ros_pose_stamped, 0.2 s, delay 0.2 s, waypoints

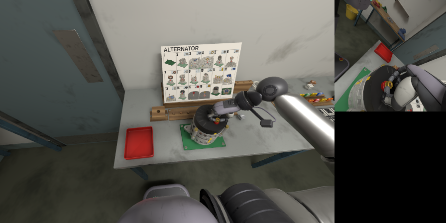R 356 -231 197, 0 -1 -100, 25 97 -1, 5, tips 14 26 90, 16 51 91, 5 36 56, -8 34 50. Base. Head -6 54. Camera 123 -9 616, 58 -6 -81, -10 -100 0
pose: {position: {x: 0.3561, y: -0.2312, z: 0.1969}, orientation: {x: 0.126, y: 0.992, z: -0.005, w: 0.002}}
gripper: {position: 0.0053}
thumb: {thumb_x: 0.0141, thumb_y: 0.0256, thumb_z: 0.0903}
index: {index_x: 0.0157, index_y: 0.0507, index_z: 0.0915}
middle: {middle_x: 0.0055, middle_y: 0.0362, middle_z: 0.0556}
ring: {ring_x: -0.0082, ring_y: 0.0343, ring_z: 0.0499}
base: {forward: 0.0000, left: 0.0000, turn_left: 0.000}
head: {pan: -0.098, tilt: 0.949}

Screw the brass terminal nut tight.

pose: {position: {x: 0.3545, y: -0.2303, z: 0.1966}, orientation: {x: -0.162, y: 0.987, z: -0.001, w: 0.002}}
gripper: {position: 0.0104}
thumb: {thumb_x: 0.0146, thumb_y: 0.0214, thumb_z: 0.0905}
index: {index_x: 0.0149, index_y: 0.0542, index_z: 0.0908}
middle: {middle_x: 0.0055, middle_y: 0.0363, middle_z: 0.0569}
ring: {ring_x: -0.0082, ring_y: 0.0342, ring_z: 0.0514}
base: {forward: 0.0000, left: 0.0002, turn_left: 0.000}
head: {pan: -0.082, tilt: 0.937}
